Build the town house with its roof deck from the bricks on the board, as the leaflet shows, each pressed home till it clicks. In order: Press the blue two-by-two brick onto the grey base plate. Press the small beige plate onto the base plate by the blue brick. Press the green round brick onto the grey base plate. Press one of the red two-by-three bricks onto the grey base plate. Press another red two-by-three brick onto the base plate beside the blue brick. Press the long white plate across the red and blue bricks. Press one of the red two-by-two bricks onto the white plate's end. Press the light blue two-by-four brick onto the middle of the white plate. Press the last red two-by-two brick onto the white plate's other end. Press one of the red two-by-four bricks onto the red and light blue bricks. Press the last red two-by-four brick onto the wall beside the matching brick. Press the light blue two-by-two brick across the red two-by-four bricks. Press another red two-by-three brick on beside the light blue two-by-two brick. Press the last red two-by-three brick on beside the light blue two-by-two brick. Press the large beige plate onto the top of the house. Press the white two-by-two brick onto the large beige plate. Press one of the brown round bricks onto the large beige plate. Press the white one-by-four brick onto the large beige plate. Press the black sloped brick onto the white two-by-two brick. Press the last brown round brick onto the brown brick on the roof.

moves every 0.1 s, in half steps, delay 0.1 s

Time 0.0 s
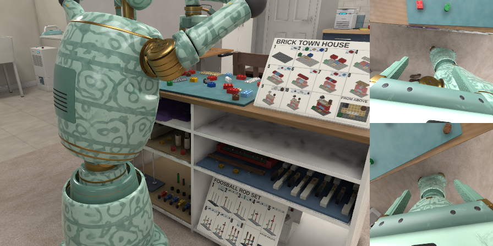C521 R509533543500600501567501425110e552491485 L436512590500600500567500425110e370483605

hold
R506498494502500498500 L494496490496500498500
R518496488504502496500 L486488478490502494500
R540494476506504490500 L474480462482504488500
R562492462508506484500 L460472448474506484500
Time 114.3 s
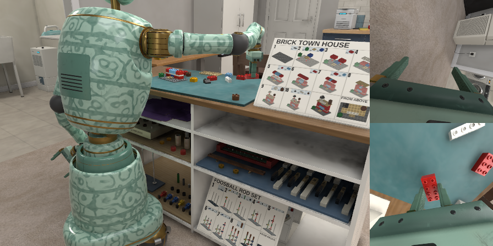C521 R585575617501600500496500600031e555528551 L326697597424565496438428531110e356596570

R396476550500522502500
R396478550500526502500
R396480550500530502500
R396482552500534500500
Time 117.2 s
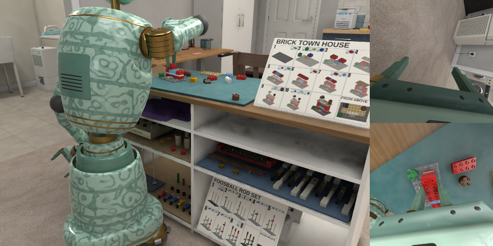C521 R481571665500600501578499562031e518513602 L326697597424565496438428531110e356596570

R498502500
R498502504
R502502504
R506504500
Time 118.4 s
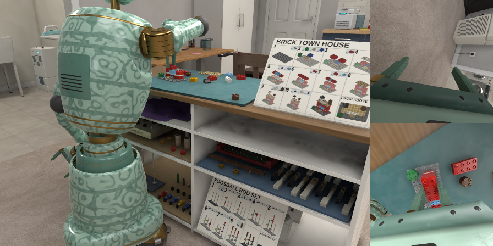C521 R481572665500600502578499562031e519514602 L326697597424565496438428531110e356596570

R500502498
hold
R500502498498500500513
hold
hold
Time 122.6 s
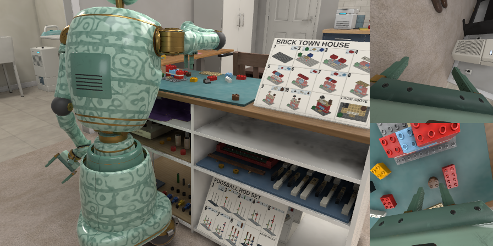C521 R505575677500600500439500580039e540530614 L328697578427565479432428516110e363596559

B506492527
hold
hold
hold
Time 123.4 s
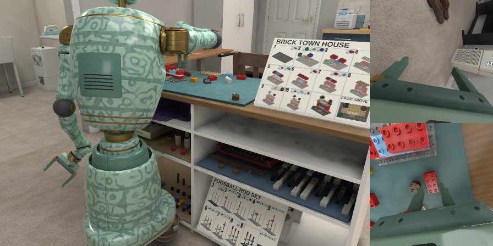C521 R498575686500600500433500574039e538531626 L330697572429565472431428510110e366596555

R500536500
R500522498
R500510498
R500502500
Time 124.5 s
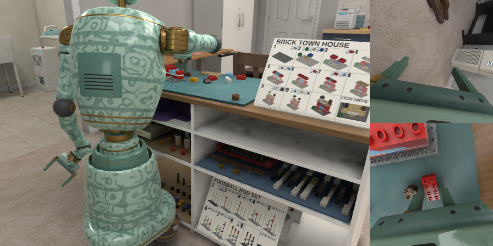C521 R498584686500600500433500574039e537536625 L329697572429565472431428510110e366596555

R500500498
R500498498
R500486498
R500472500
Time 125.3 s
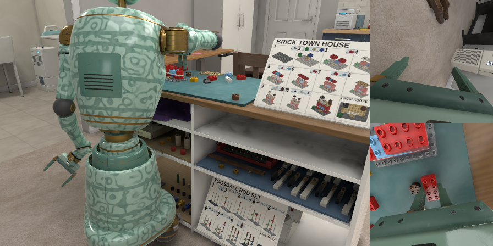C521 R498576685500600500436500577031e538532625 L329697572429565472431428510110e366596555

R496474482500536500500
R494476478500538500500
R496478478498536500500
R496478476498536500500
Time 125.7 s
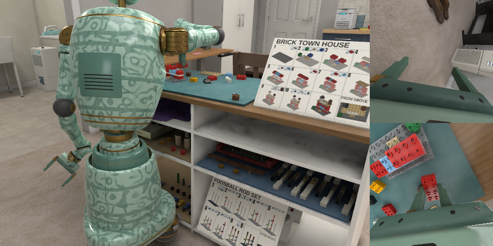C521 R497571681500600501458499591031e541526624 L329697572429565472431428510110e366596555

R494478476500538500500
R494478476500538500500
R496480476500536500500
R494482476498536500500
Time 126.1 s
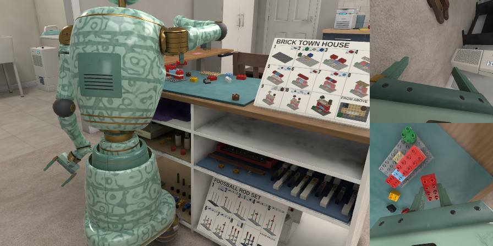C521 R496567676500600500485500599031e543520621 L329697572429565472431428510110e366596555

R494482474500536500500
R494484472500538500500
R494488470500538500500
R494490470498536500500
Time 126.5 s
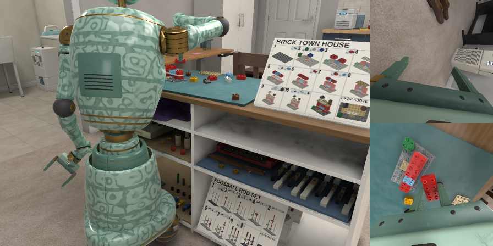C521 R495563671500600501512499599031e545515619 L329697572429565472431428510110e366596555

R494492470498536500500
R492494470500538500500
R492498470500536500500
R494498470500536500500
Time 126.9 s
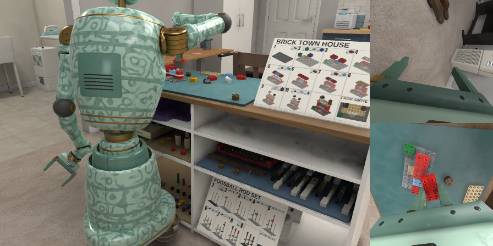C521 R494562664500600500539500592031e547511616 L329697572429565472431428510110e366596555

R494498470500536500500
R494498468500536500500
R492502468498536500500
R492502470498536500500
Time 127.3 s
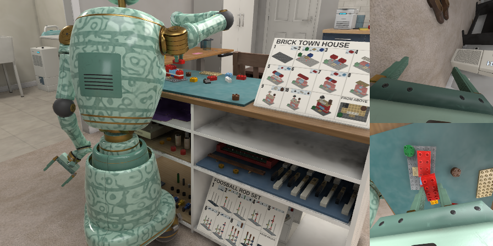C521 R493562659500600501559499580031e549507613 L329697572429565472431428510110e366596555

R494504472500534500500
R496502478500526500500
R498502486500516500500
hold
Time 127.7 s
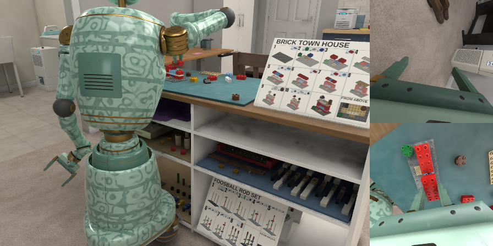C521 R492563653500600500578500563031e550505610 L329697572429565472431428510110e366596555

hold
hold
hold
R498514498
R500528498502500500500
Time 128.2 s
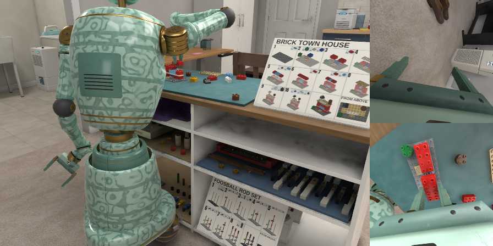C521 R492563653500600500578500562031e550504610 L329697572429565472431428510110e366596555

R500530498
R500522500
R498516500
R498512498
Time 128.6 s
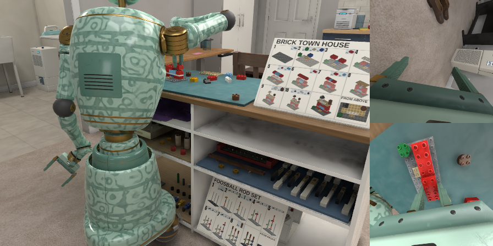C521 R491569653500600501578499562031e551508611 L329697572429565472431428510110e366596555

R498508496
hold
R498500500
R498502504
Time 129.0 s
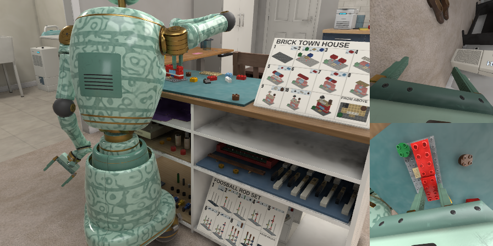C521 R491571652500600501579499562031e551509611 L329697572429565472431428510110e366596555

R502502504
R506504500
R504516498
R500526498
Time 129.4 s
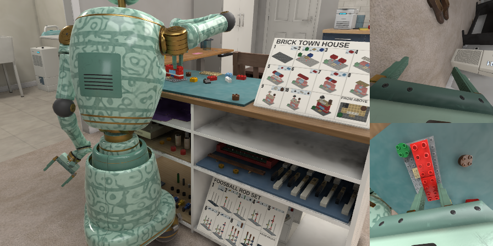C521 R491571653500600501578500562031e551509611 L329697572429565472431428510110e366596555

R500528498
hold
R500512498
R500502496
R500500496
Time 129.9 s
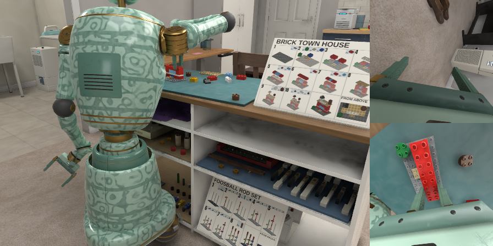C521 R491572653500600502578499562031e551510611 L329697571429565473431428510110e366596555

hold
hold
hold
R500500500500498498513
hold
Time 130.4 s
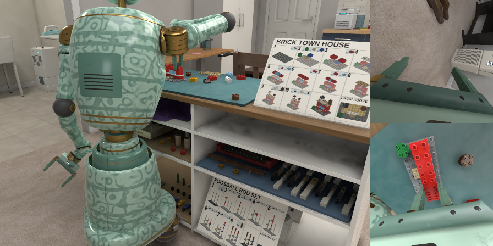C521 R491572653500600502579499562031e551509611 L329697572429565472431428510110e366596555

hold
hold
R500490498
R502478500
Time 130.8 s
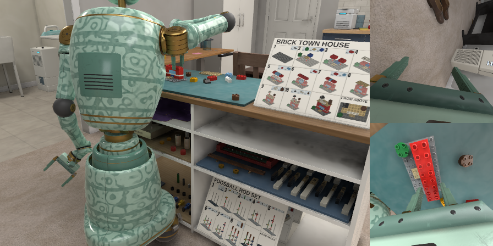C521 R491572653500600502578499563044e551509611 L329697572429565472431428510110e366596555

R512466502
R528460506
R554466510498498500500
R580478516498496500500
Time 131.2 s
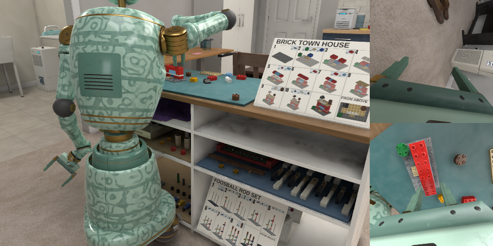C521 R494566653500600502578499563044e552506609 L329697572429565472431428510110e366596555

R600488518500494500500
R608496518500490500500
R610504520500488500500
R610510522498488500500
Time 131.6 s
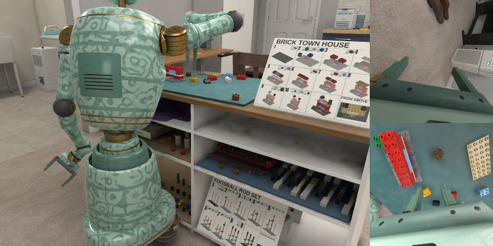C521 R514562657500600501575499566044e559509600 L330697572429565472431428510110e366596555

R610516520498486498500
R610520520500484498500
R608526520500486498500
R608530520500488498500
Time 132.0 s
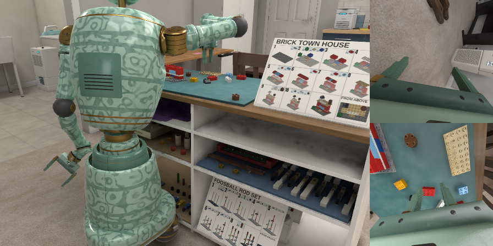C521 R536565662499600500568501573044e563515595 L329697572429565472431428510110e366596555

R602534520500490498500
R598538518500490498500
R578534516
R552524510502496498500
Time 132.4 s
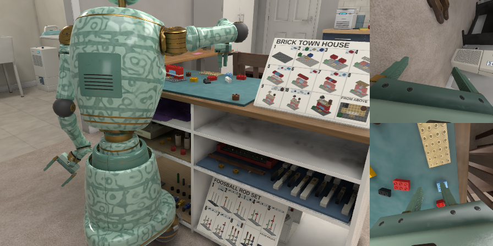C521 R556571666499600499562501578044e563521595 L329697572429565472431428510110e366596555

R530514506
hold
R502500502
hold
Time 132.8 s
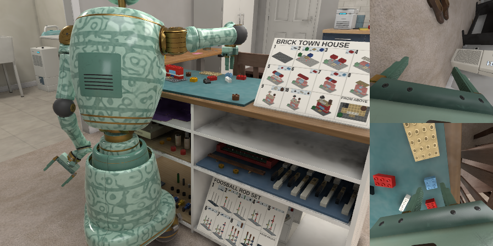C521 R566576668500600499560501580044e563523596 L330697572429565472431428510110e366596555

hold
R500500500
R500502500
R498514496
R498526494500498500500
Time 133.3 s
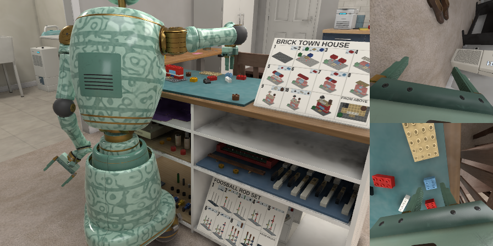C521 R566576668500600500560500580044e563523596 L329697572429565472431428510110e366596555

R500534496
R500534498
R500524500
R500510500
